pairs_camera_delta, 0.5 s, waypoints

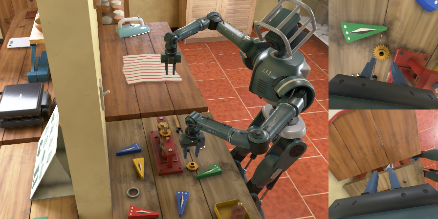R 34 -213 2099, -2 81 58, 100 -2 5, 28. L 127 217 1749, -1 82 57, -98 9 -15, 45. Base. Camera 1269, 1 -81 -58

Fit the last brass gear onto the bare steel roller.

R: position x=+0 y=+0 z=+0 | L: position x=+9 y=+24 z=+7 | base forward=+0 left=+0 turn_left=+0.0
